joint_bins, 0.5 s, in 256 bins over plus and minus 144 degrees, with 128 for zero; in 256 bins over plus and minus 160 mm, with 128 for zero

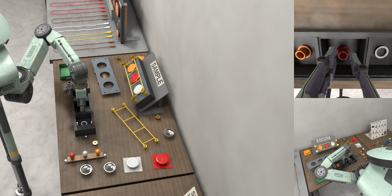R joints -49 106 73 138 -113 -89 -71, 498 -122 52, -1 0 -100, -35 -94 0, 28. Torso joints 616. Base. Camera -13 -1382 1423, 43 58 -70, 83 -55 6

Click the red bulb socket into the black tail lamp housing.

128 128 128 128 128 128 128 17 128 128 128 128
